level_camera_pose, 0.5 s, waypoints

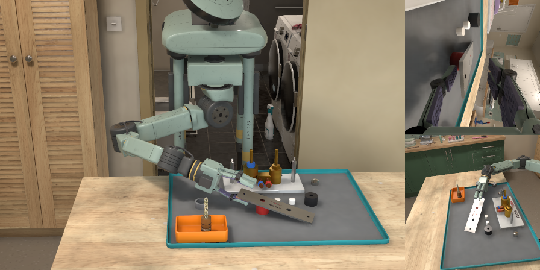R 125 817 1539, 91 27 -31, 26 -96 -8, 54. Base. Camera 879, 0 38 92, 100 0 0
R531704635591527469526404492054 B500500500

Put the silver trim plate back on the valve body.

R520698638585536461530407480075
